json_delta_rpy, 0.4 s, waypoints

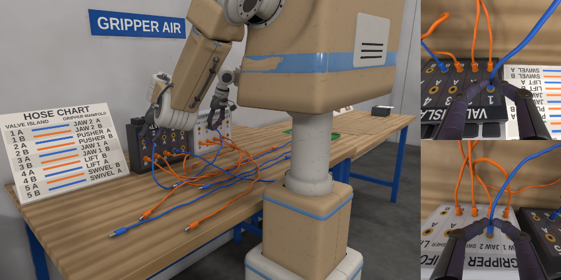R 548 -173 133, 31 1 -95, -3 100 0, 3, tips 0 -10 147, 0 9 147. L 543 154 141, 48 2 -88, -4 100 0, 2, tips 0 10 147, 0 -9 147. Base. Camera -352 692 416, 70 -66 -27, -69 -73 -3

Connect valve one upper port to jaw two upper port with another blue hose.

{"right": {"position": {"x": 9.6, "y": 0.2, "z": 2.5}, "rotation": {"roll": 0.0, "pitch": 1.5, "yaw": 0.8}, "grip": 0.00, "thumb": {"thumb_x": 0.0, "thumb_y": 8.3, "thumb_z": -3.3}, "index": {"index_x": 0.0, "index_y": -10.4, "index_z": -4.4}}, "left": {"position": {"x": 8.0, "y": -0.8, "z": -6.1}, "rotation": {"roll": 0.1, "pitch": -5.0, "yaw": 1.7}, "grip": 0.00, "thumb": {"thumb_x": 0.0, "thumb_y": -7.1, "thumb_z": -3.6}, "index": {"index_x": 0.0, "index_y": 10.1, "index_z": -4.7}}, "base": {"forward": 0.1, "left": -0.1, "turn_left": 0.0}}
